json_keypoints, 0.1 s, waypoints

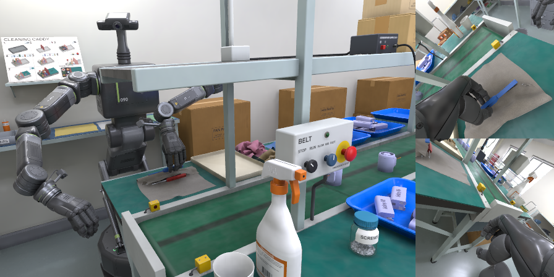R 626 -341 -27, 14 16 -98, 65 73 21, 26, tips 15 26 125, 21 67 125, 4 67 125, -13 68 121, -28 69 109. L 493 2 53, -14 1 -99, -99 7 14, 12, tips 16 -31 124, 21 -58 126, 4 -57 124, -13 -54 122, -28 -54 109. Base. Camera 1483 -398 461, -83 48 -27, 51 86 -5
{"right": {"points": [610.0, -360.2, 90.6, 611.5, -358.1, -31.5, 641.3, -324.3, -21.9], "thumb": [15.1, 25.9, 124.6], "index": [21.3, 67.1, 125.4], "middle": [4.0, 67.2, 125.0], "ring": [-12.7, 67.9, 121.5], "little": [-27.9, 69.5, 109.0]}, "left": {"points": [509.6, 1.3, 172.3, 477.0, 3.5, 55.7, 508.8, 1.3, 51.2], "thumb": [16.0, -30.6, 124.3], "index": [21.5, -58.2, 126.0], "middle": [3.8, -57.4, 124.5], "ring": [-12.9, -54.4, 122.2], "little": [-27.8, -53.7, 109.2]}, "base": [0.0, 0.0, 0.000]}

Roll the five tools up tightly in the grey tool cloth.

{"right": {"points": [610.0, -360.3, 90.7, 611.6, -358.1, -31.4, 641.2, -324.6, -21.8], "thumb": [15.0, 26.0, 124.6], "index": [21.2, 67.9, 126.4], "middle": [4.1, 66.7, 125.5], "ring": [-12.8, 68.1, 121.4], "little": [-27.6, 69.3, 109.0]}, "left": {"points": [510.5, 1.0, 166.8, 484.0, 2.9, 49.4, 503.8, 1.5, 46.6], "thumb": [16.5, -46.0, 119.5], "index": [20.4, -49.1, 122.6], "middle": [3.9, -56.2, 124.0], "ring": [-12.8, -52.3, 121.7], "little": [-27.7, -53.7, 109.2]}, "base": [0.3, 0.0, -0.001]}
